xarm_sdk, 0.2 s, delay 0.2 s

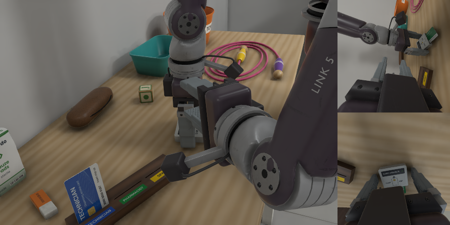R 338 -260 16, 0 0 -100, -50 -87 0, 94. L 383 -135 153, 0 -99 -13, -2 13 -99, 38. Camera 562 265 392, -28 -81 -51, -93 37 -8
right.set_servo_cartesian([337.9, -259.5, 15.7, 179.9, -0.1, -30.0])
right.set_gripper_position(846)
left.set_servo_cartesian([383.3, -135.5, 152.6, -97.5, -1.4, -179.7])
left.set_gripper_position(344)

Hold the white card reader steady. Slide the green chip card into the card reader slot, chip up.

right.set_servo_cartesian([338.0, -260.0, 51.0, 179.9, -0.1, -30.0])
right.set_gripper_position(850)
left.set_servo_cartesian([383.4, -135.4, 152.6, -97.5, -1.4, -179.6])
